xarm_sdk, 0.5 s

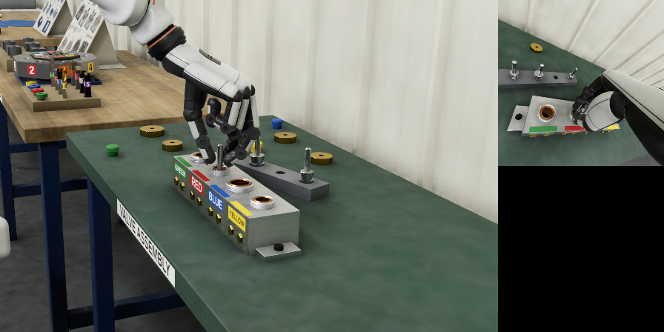R 403 -436 944, 3 -2 -100, 69 -73 3, 10, tips 21 48 177, 34 77 179, 8 81 178, -14 61 79, -31 59 72. Base. Camera -371 -1202 1275, 71 64 -31, 68 -73 3
arm.set_servo_cartesian([402.6, -436.0, 944.2, 178.1, -0.3, 43.4])
arm.set_gripper_position(60)
arm.move_thumb(20.8, 48.2, 177.1)
arm.move_index(33.7, 77.2, 178.8)
arm.move_middle(8.4, 80.9, 178.3)
arm.move_ring(-14.2, 61.1, 79.5)
arm.move_little(-31.1, 59.2, 72.3)
base.move(0.0, 0.0, 0.0)

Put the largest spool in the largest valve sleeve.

arm.set_servo_cartesian([478.6, -407.8, 969.8, 178.2, -0.3, 42.9])
arm.set_gripper_position(327)
arm.move_thumb(21.0, 29.6, 176.8)
arm.move_index(33.8, 103.0, 178.1)
arm.move_middle(8.4, 102.8, 178.3)
arm.move_ring(-14.1, 58.6, 89.8)
arm.move_little(-31.0, 56.7, 81.3)
